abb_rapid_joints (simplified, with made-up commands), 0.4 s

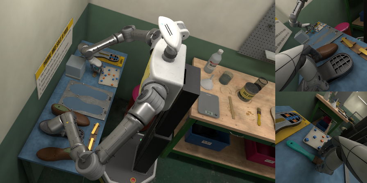R joints 34 48 -57 89 80 -101 -139, 468 -350 18, 2 0 -100, -100 -3 -2, 34, tips 15 26 134, 25 76 135, 6 75 135, -11 44 71. L joints 33 60 -62 111 85 -46 -48, 484 220 73, 0 0 -100, 1 100 0, 88, tips 10 1 134, 24 -103 136, 6 -103 135, -11 -104 131. Torso joints 891. Base. Camera 231 931 1439, -7 -64 -76, -95 -18 24
T_ROB_R: MoveAbsJ [33.8,47.5,-57.4,89.2,79.9,-100.8,-138.6], v10, fine, tool0;
T_ROB_R: g_MoveTo 33.5;
T_ROB_R: Set_thumb [14.5,25.9,134.1];
T_ROB_R: Set_index [25.4,75.8,135.4];
T_ROB_R: Set_middle [6.4,75.4,135.2];
T_ROB_R: Set_ring [-11.0,43.6,71.4];
T_ROB_L: MoveAbsJ [33.3,59.9,-62.4,111.0,84.9,-45.9,-47.6], v10, fine, tool0;
T_ROB_L: g_MoveTo 87.9;
T_ROB_L: Set_thumb [10.2,0.9,133.5];
T_ROB_L: Set_index [24.3,-103.0,135.7];
T_ROB_L: Set_middle [6.5,-103.3,135.3];
T_ROB_L: Set_ring [-11.3,-104.0,131.3];
Set_torso [890.7];
Set_base [0.0,0.0,0.0];

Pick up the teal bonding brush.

T_ROB_R: MoveAbsJ [33.6,46.2,-58.1,86.7,78.7,-99.5,-139.9], v40, fine, tool0;
T_ROB_R: g_MoveTo 33.8;
T_ROB_R: Set_thumb [14.1,25.7,134.1];
T_ROB_R: Set_index [25.1,75.6,135.1];
T_ROB_R: Set_middle [6.4,75.6,135.3];
T_ROB_R: Set_ring [-11.0,43.6,70.7];
T_ROB_L: MoveAbsJ [33.3,59.8,-62.4,110.9,84.9,-46.0,-47.6], v10, fine, tool0;
T_ROB_L: g_MoveTo 88.2;
T_ROB_L: Set_thumb [9.7,1.0,133.5];
T_ROB_L: Set_index [24.4,-103.0,135.6];
T_ROB_L: Set_middle [6.4,-103.2,135.2];
T_ROB_L: Set_ring [-11.3,-103.8,131.3];
Set_base [-0.1,0.1,0.0];
